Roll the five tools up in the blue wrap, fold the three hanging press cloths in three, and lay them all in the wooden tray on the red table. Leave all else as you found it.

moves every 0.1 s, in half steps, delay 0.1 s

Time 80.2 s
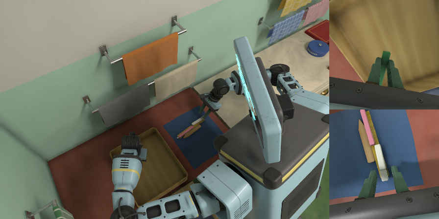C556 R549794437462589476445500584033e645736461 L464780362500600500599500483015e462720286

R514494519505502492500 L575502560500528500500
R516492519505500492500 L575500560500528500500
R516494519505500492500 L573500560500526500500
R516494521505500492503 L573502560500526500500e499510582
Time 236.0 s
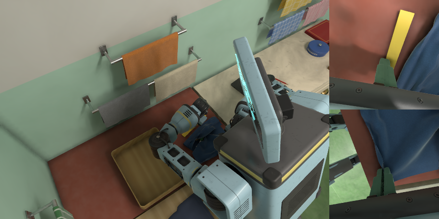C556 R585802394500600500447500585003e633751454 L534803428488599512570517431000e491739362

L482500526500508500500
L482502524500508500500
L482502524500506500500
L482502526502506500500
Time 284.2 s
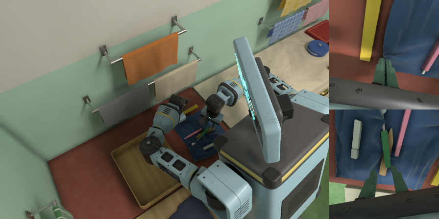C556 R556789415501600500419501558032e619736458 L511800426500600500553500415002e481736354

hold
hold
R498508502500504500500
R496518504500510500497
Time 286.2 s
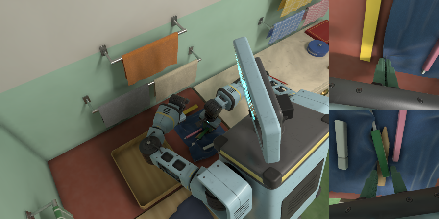C556 R555801416500600501425500566029e620743456 L511800426500600500553500415002e481736354

R500506500e500496502
R498504500
R498504500
R500506498
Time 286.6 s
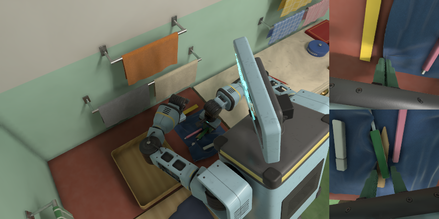C556 R555802416500600501425500566029e620742456 L511800426500600500553500415002e481736354

hold
R500502500
hold
hold
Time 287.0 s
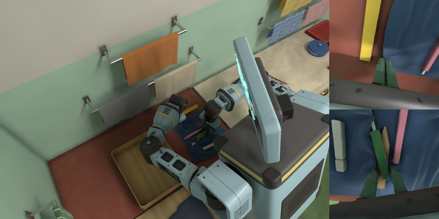C556 R555803416500600501425500566029e620743456 L511800426500600500553500415002e481736354

hold
hold
hold
hold
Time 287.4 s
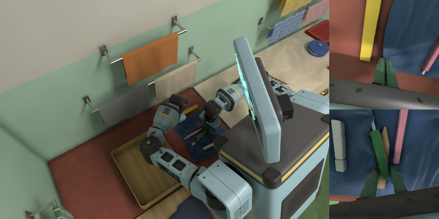C556 R555803416500600501425500566029e620743456 L511800426500600500553500415002e481736354

hold
hold
hold
hold
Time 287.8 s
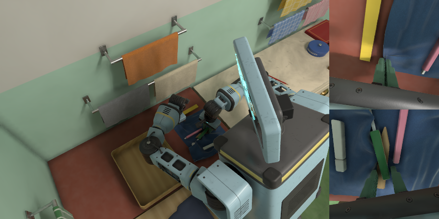C556 R555803416500600501425500566029e620743456 L511800426500600500553500415002e481736354

hold
hold
hold
hold
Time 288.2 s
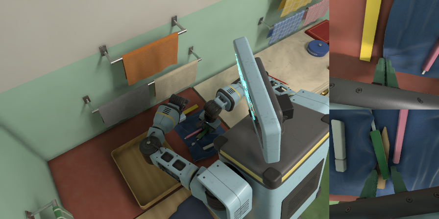C556 R555803416500600501425500566029e620743456 L511800426500600500553500415002e481736354

hold
hold
hold
hold
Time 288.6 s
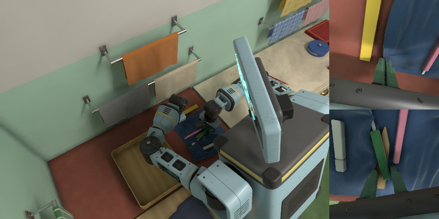C556 R555803416500600501425500566029e620743456 L511800426500600500553500415002e481736354

hold
hold
hold
hold
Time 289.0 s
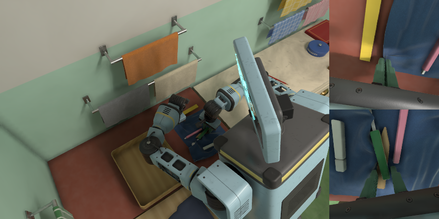C556 R555803416500600501425500566029e620743456 L511800426500600500553500415002e481736354

hold
hold
hold
hold
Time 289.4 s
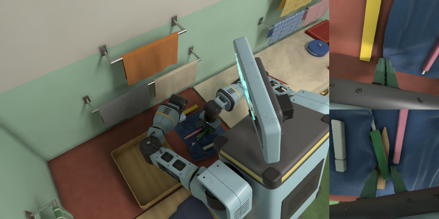C556 R555803416500600501425500566029e620743456 L511800426500600500553500415002e481736354

hold
hold
hold
hold
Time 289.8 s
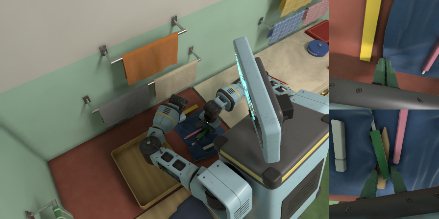C556 R555803416500600501425500566029e620743456 L511800426500600500553500415002e481736354

hold
hold
hold
hold
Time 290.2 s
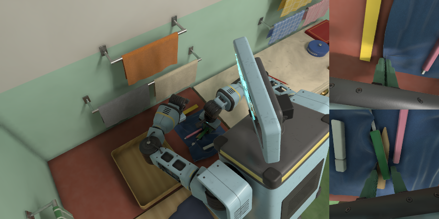C556 R555803416500600501425500566029e620743456 L511800426500600500553500415002e481736354

hold
hold
hold
hold
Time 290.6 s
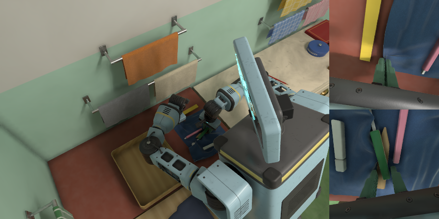C556 R555803416500600501425500566029e620743456 L511800426500600500553500415002e481736354

hold
hold
R500500500500500500479
hold
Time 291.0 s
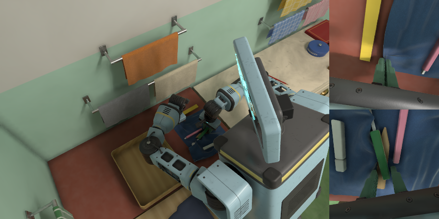C556 R555803416500600501425500566022e620743456 L511800426500600500553500415002e481736354

hold
hold
hold
hold
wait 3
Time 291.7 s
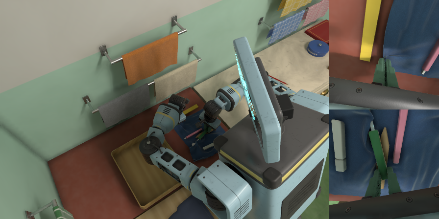C556 R555803416500600501425500566015e620743456 L511800426500600500553500415002e481736354

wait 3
R502498500
R502494500
R502490498
R502488498
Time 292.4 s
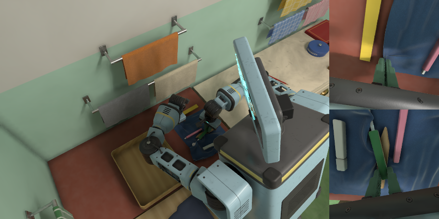C556 R555802416500600501425500566015e620743456 L511800426500600500553500415002e481736354

R502490498
R504490498
R504490498
R504492496
